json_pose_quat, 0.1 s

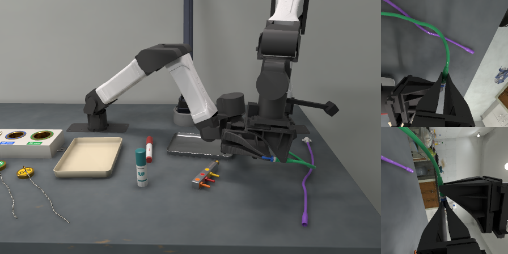R 419 191 99, 100 3 8, -8 12 99, 6. L 429 225 105, 13 -8 -99, 99 -5 13, 11. Camera 1087 35 477, -91 -2 -42, -2 100 0
{"right": {"position": [0.419, 0.191, 0.099], "rotation": [0.542, 0.441, 0.516, 0.496], "gripper": 0.006}, "left": {"position": [0.429, 0.225, 0.105], "rotation": [0.075, 0.724, 0.685, 0.017], "gripper": 0.011}}

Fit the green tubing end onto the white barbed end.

{"right": {"position": [0.419, 0.190, 0.100], "rotation": [0.540, 0.445, 0.514, 0.496], "gripper": 0.022}, "left": {"rotation": [0.074, 0.724, 0.685, 0.019], "gripper": 0.008}}
